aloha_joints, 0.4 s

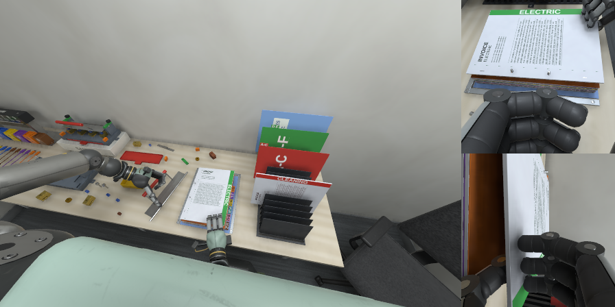R joints -19 3 -67 87 50 8 -5, 344 124 88, 93 30 -22, 19 14 97, 0, tips 0 -24 144, 23 -9 129, 0 -9 127, -23 -9 127. L joints 38 82 -72 93 -38 39 104, 419 365 153, 15 -76 -64, -99 -8 -13, 55, tips 0 94 133, 23 22 98, 0 22 98, -23 22 98. Torso joints 855. Base. Head 10 50. Camera 128 17 798, 63 11 -77, 17 -98 0
[0.669, 1.424, -1.262, 1.619, -0.667, 0.685, 1.815, 0.43, 0.000, 0.094, 0.133, 0.023, 0.022, 0.098, 0.000, 0.022, 0.098, -0.023, 0.022, 0.098, -0.325, 0.050, -1.165, 1.523, 0.866, 0.133, -0.090, 0.00, 0.000, -0.024, 0.144, 0.023, -0.009, 0.129, 0.000, -0.009, 0.127, -0.023, -0.009, 0.127, 0.855, 0.000, 0.000, 0.000, 0.176, 0.872]

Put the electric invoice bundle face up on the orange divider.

[0.669, 1.424, -1.262, 1.619, -0.667, 0.685, 1.815, 0.43, 0.000, 0.093, 0.134, 0.023, 0.022, 0.098, 0.000, 0.022, 0.098, -0.023, 0.022, 0.098, -0.325, 0.050, -1.158, 1.519, 0.858, 0.122, -0.081, 0.00, 0.000, 0.006, 0.129, 0.023, -0.017, 0.124, 0.000, -0.019, 0.118, -0.023, -0.020, 0.119, 0.855, 0.000, 0.000, 0.000, 0.176, 0.872]
